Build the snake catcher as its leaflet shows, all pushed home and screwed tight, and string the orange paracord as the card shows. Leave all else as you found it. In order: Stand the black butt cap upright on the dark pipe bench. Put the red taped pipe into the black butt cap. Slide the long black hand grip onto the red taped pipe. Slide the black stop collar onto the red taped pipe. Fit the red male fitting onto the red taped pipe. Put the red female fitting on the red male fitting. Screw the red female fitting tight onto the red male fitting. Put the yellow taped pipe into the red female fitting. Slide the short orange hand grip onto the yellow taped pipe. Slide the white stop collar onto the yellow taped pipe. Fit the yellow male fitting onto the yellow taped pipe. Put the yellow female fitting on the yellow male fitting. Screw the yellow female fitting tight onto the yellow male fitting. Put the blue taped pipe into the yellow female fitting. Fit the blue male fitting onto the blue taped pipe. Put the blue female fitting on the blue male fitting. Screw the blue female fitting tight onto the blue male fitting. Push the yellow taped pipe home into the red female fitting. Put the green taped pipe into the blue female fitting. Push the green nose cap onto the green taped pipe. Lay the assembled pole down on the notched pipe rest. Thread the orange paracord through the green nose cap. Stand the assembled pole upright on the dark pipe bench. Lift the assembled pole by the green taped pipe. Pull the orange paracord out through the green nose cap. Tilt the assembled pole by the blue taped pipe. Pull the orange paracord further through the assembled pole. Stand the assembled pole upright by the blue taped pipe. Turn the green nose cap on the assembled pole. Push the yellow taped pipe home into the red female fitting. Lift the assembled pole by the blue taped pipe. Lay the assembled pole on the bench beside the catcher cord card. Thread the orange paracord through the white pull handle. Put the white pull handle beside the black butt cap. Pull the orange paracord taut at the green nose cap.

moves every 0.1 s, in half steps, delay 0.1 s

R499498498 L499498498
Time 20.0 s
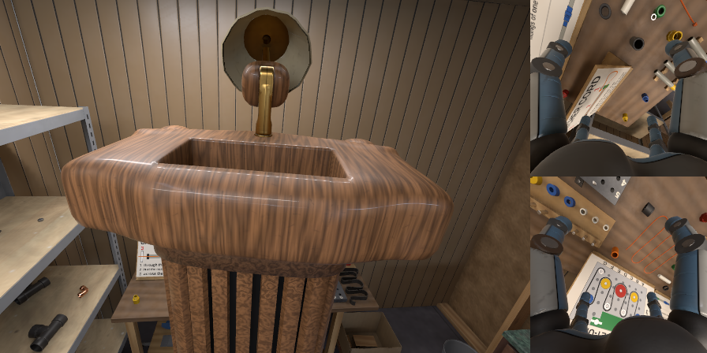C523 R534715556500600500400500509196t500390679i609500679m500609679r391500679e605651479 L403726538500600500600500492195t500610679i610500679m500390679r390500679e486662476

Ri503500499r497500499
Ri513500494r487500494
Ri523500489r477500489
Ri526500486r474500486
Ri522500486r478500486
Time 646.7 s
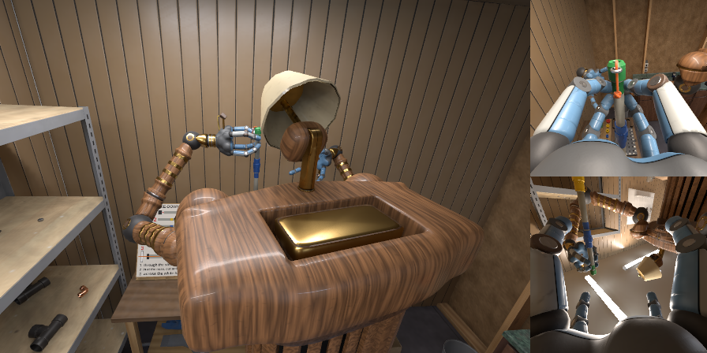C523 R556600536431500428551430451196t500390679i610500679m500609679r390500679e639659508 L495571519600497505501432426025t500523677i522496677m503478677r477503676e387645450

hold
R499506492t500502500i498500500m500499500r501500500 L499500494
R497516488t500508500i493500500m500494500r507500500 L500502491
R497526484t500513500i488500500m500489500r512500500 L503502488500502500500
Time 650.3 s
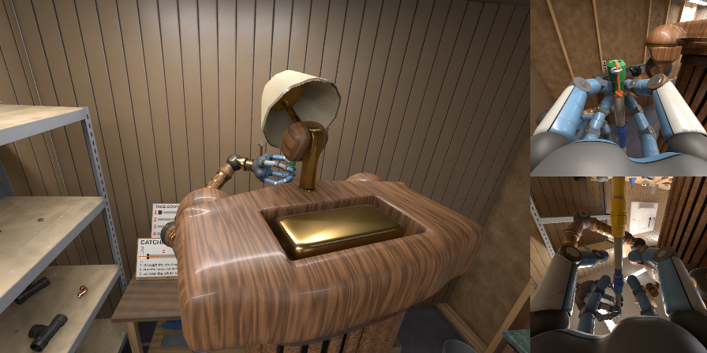C523 R547652512427500432548429449056t500462679i537500679m500538679r463500679e629701472 L534599501591497458467432434025t500523677i522495677m503478677r477503676e414662466

hold
hold
hold
hold
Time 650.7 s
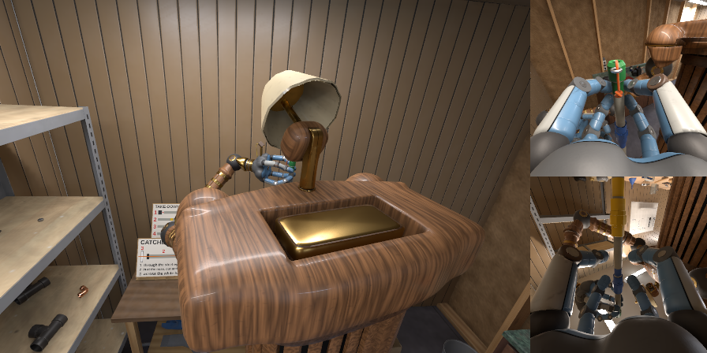C523 R547652512427500432548429449056t500462679i537500679m500538679r463500679e629701472 L534599501591497458467432434025t500523677i522495677m503478677r477503676e414662466

hold
hold
hold
hold
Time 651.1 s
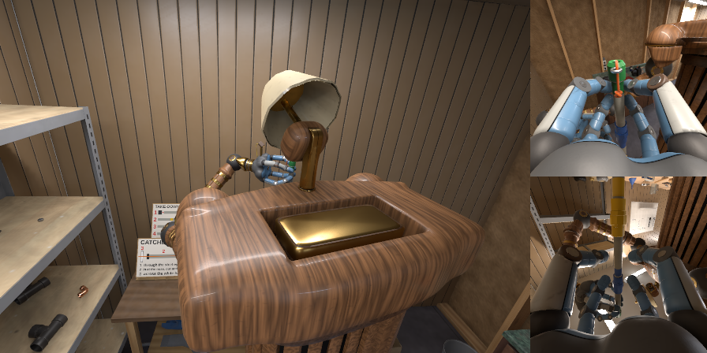C523 R547652512427500432548429449056t500462679i537500679m500538679r463500679e629701472 L534599501591497458467432434025t500523677i522495677m503478677r477503676e414662466

hold
hold
hold
hold
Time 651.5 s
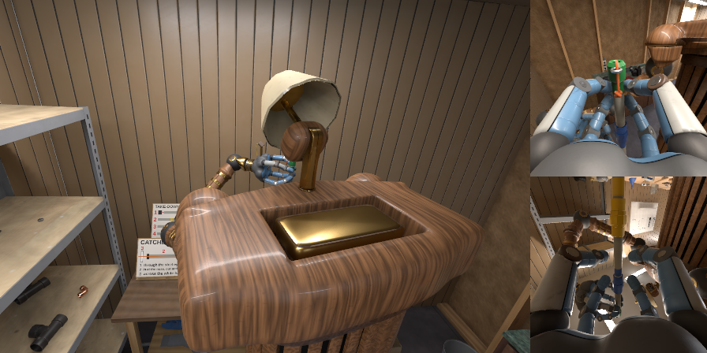C523 R547652512427500432548429449056t500462679i537500679m500538679r463500679e629701472 L534599501591497458467432434025t500523677i522495677m503478677r477503676e414662466

hold
hold
hold
hold
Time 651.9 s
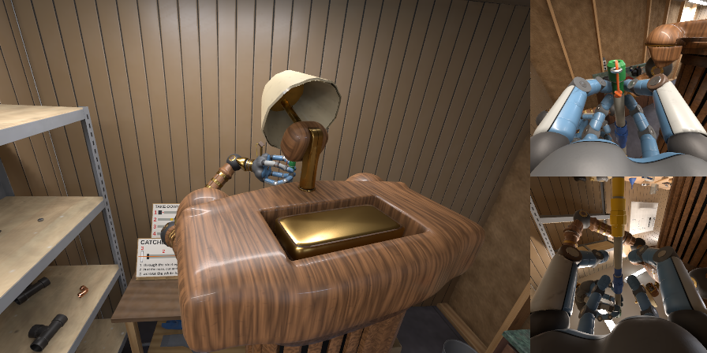C523 R547652512427500432548429449056t500462679i537500679m500538679r463500679e629701472 L534599501591497458467432434025t500523677i522495677m503478677r477503676e414662466

hold
hold
hold
hold
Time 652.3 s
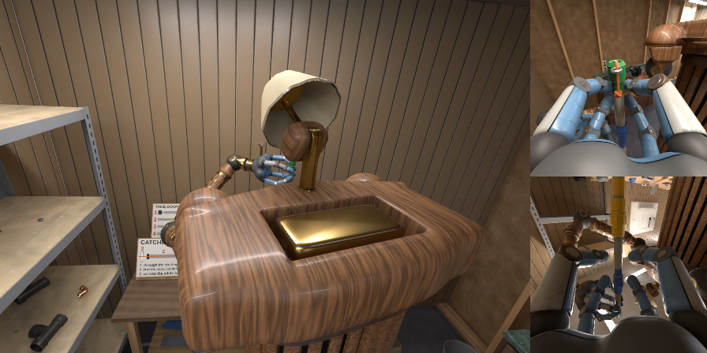C523 R547652512427500432548429449056t500462679i537500679m500538679r463500679e629701472 L534599501591497458467432434025t500523677i522495677m503478677r477503676e414662466

hold
hold
hold
R491498489i499500500m500499500r501500500
R483498481t500504499i495500498m500495498r506500498
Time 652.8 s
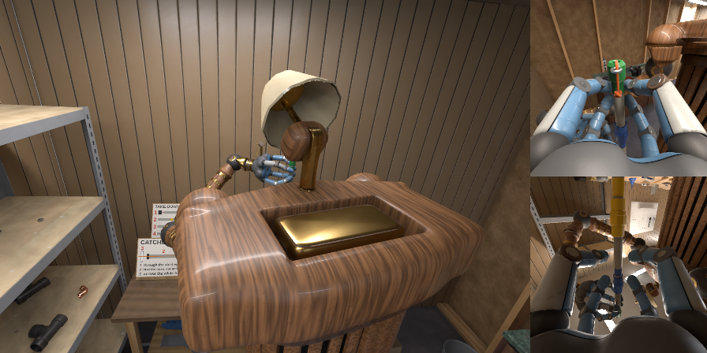C523 R547652512427500432548429449056t500462679i537500679m500538679r463500679e629701472 L534599501591497458467432434025t500523677i522495677m503478677r477503676e414662466

R474500472t500502500i499500500m500499500r501500500
R467500466498500501500t500503499i496500499m500496499r504500499
R464498463t500499501i502500501m500501501r498500501e484514488
R464498463t500499500e486512489
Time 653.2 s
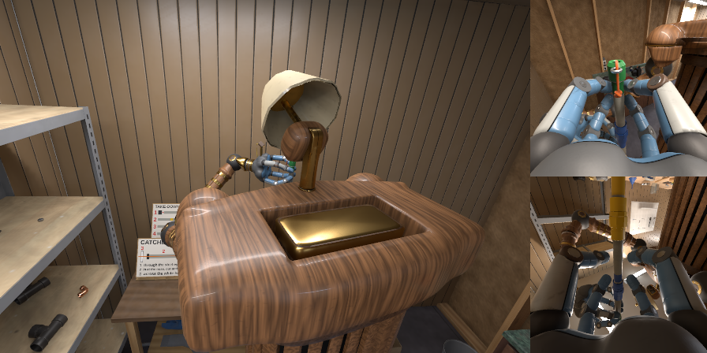C523 R542652507427499432548429449051t500464679i535500678m500535678r466500678e626704470 L534599501591497458467432434025t500523677i522495677m503478677r477503676e414662466

R472500471
R480500480i501500500 Li489505495
R491498489
hold
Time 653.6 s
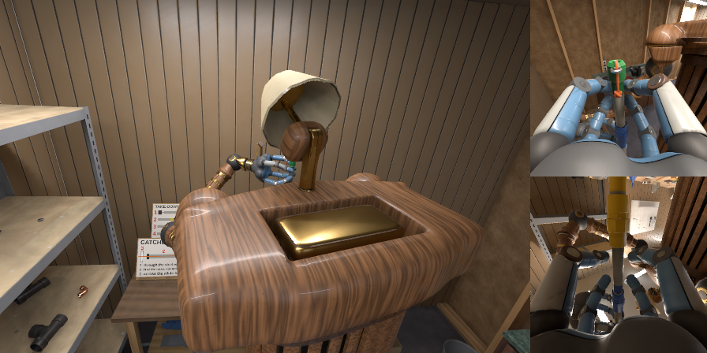C523 R536652502427499432549429449053t500463679i536500679m500535679r464500679e623706467 L534599501591497458467432434025t500523677i522496677m503478677r477503676e414662466

hold
hold
Rt500504500i495500500m500495500r505500500
R498500496
